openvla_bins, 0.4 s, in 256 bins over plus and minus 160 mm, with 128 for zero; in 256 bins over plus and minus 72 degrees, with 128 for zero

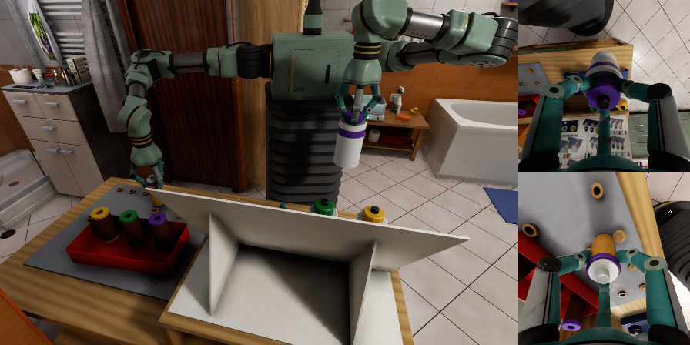R -359 36 903, 2 83 55, 96 -16 21, 37, tips 0 -27 146, 23 14 145, -22 14 145. L 262 -155 722, 2 83 56, 98 -12 15, 38, tips 0 26 144, 23 -12 145, -26 -13 145. Base. Camera 626, -2 -83 -55

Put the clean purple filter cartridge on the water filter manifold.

165 113 96 128 128 128 40 128 128 128 128 128 128 128 128 128 128 128 128 128 128 128 41 128 128 128 128 128 128 128 128 128 128 128 128
